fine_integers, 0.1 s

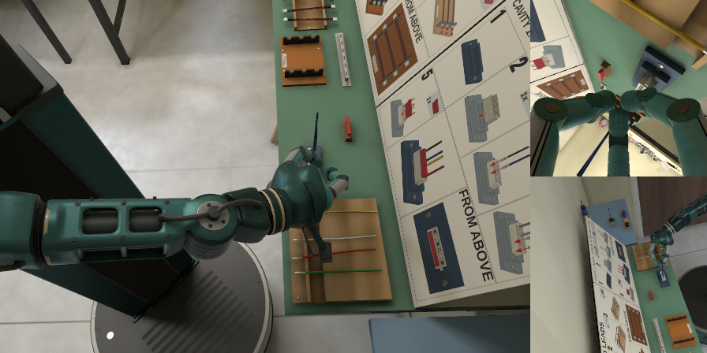R 188 340 849, -23 77 -60, -86 -44 -24, 6, tips 0 -12 152, 10 6 151, -9 5 151. Base. Camera 362 77 1409, -36 30 -88, 71 70 -5
18778,34007,84923,-20771,11030,8261,582,0,-1176,15159,964,556,15097,-930,537,15106,0,0,0

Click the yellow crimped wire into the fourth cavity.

20307,33946,85471,-20201,11966,6561,0,0,-1076,15159,864,556,15097,-830,537,15106,6,0,0
